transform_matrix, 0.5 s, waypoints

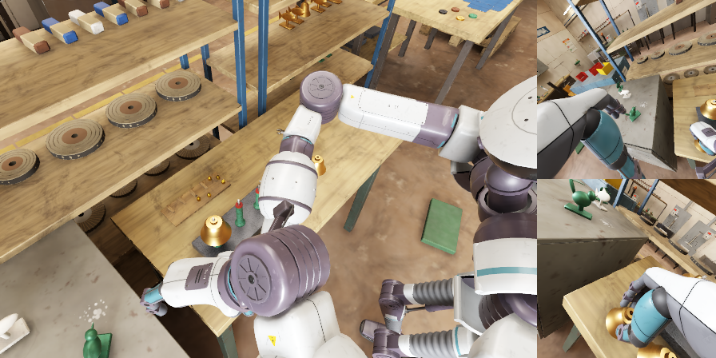R 654 211 46, 1 0 -100, 100 -1 1, 34, tips 21 28 153, 34 82 155, 9 84 154. L 594 399 437, 0 -1 -100, -97 -24 0, 119, tips 21 14 152, 30 -130 154, 6 -130 154. Base. Camera 445 544 992, 20 -61 -77, -94 -34 3
right matrix: 0.013 1.000 0.006 0.654 1.000 -0.013 0.005 0.211 0.005 0.006 -1.000 0.046; gripper: 0.034; thumb: 0.021 0.028 0.153; index: 0.034 0.082 0.155; middle: 0.009 0.084 0.154
left matrix: 0.243 -0.970 0.003 0.594 -0.970 -0.243 -0.008 0.399 0.008 -0.001 -1.000 0.437; gripper: 0.119; thumb: 0.021 0.014 0.152; index: 0.030 -0.130 0.154; middle: 0.006 -0.130 0.154
base: 0.000 0.000 0.000

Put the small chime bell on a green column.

right matrix: 0.013 1.000 0.006 0.653 1.000 -0.013 0.005 0.157 0.005 0.006 -1.000 0.123; gripper: 0.020; thumb: 0.023 0.046 0.149; index: 0.033 0.073 0.153; middle: 0.008 0.075 0.151
left matrix: 0.244 -0.970 0.003 0.593 -0.970 -0.244 -0.008 0.399 0.008 -0.001 -1.000 0.437
